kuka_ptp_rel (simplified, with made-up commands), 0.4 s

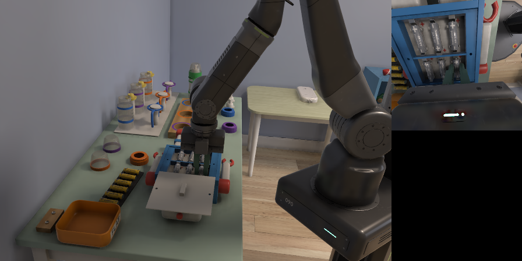R joints 34 38 112 0 31 -85, 327 -257 72, 0 0 -100, -78 62 0, 13. Torso joints 430. Base. Camera 776 386 585, -49 -75 -45, -85 53 4

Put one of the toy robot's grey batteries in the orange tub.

PTP_REL {A1 -1.70, A2 -5.34, A3 -3.86, A4 -0.01, A5 9.28, A6 8.03}
GRIP(0.2)
